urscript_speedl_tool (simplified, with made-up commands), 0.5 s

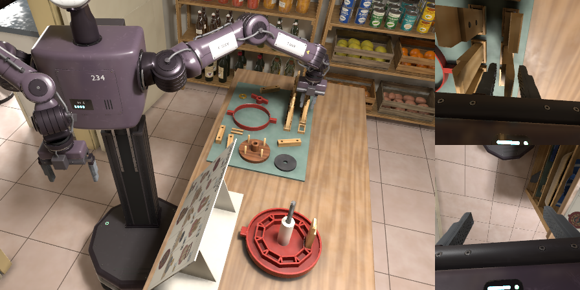R -389 759 648, 0 100 0, 100 0 2, 110. L 392 904 1183, 0 100 0, 96 0 -26, 33. Base. Camera 1856, 1 70 72, 100 -2 0

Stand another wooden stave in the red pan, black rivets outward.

right: speedl(in_tool([0.000, 0.000, 0.000, 0.00, 0.00, 0.00]), a=5)
right: rq_move(0)
left: speedl(in_tool([0.001, -0.001, 0.001, 0.00, 0.00, 0.00]), a=5)
left: rq_move(255)
set_base([0.000, 0.000, 0.000])
